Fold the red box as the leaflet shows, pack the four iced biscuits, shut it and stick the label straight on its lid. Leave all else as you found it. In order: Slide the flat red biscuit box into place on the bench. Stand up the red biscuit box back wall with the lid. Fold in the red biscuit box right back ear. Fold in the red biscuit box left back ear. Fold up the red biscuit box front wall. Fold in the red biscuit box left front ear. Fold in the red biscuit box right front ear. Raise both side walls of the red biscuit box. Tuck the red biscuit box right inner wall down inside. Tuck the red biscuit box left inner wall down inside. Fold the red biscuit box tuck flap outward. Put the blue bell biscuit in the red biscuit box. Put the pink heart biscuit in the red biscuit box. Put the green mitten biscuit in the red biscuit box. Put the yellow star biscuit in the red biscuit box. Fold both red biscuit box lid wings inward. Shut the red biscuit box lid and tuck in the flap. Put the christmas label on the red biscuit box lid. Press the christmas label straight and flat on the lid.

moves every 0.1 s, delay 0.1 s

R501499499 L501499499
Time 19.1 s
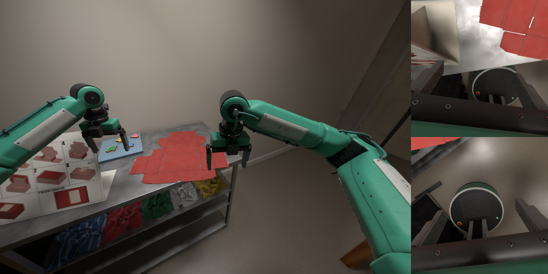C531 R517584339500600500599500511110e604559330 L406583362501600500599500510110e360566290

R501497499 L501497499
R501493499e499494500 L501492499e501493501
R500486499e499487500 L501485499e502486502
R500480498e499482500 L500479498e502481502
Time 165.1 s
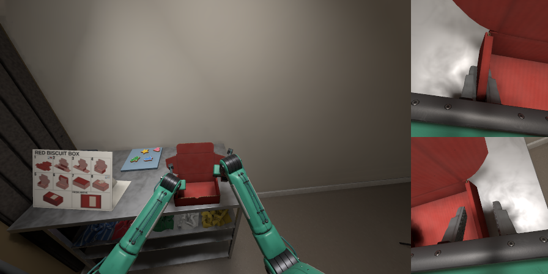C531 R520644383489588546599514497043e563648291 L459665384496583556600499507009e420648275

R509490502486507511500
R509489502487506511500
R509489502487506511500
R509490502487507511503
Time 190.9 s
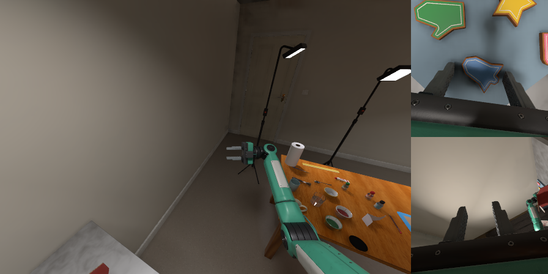C531 R527612393400501496503590458040e580635306 L294717211475597494475500597078e390638181

hold
hold
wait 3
L500498499500500501495
hold
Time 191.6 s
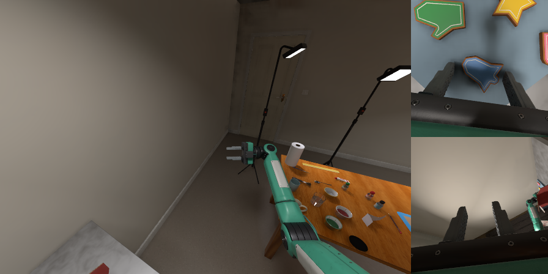C531 R527612393400501496503590458040e580635306 L294717211475597493475500597078e390638181

hold
L501499500500500500495
hold
L501499499500500500495
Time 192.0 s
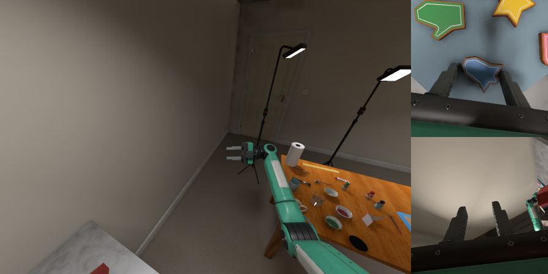C531 R527612393400501496503590458040e580635306 L294717211475597493475500597068e390638181

hold
L501498499500500500495
hold
L501499499500500500495
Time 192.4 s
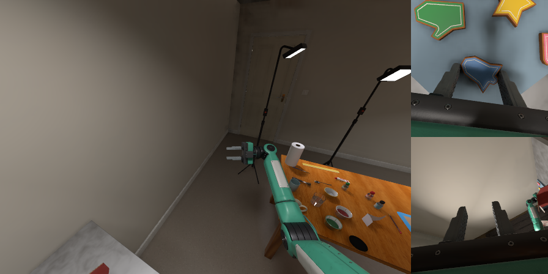C531 R527612393400501496503590458040e580635306 L294716211475597493475500597060e390638181

L501499499
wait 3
L506489501501501500500
L513478502502504500500
L528474501503509500500
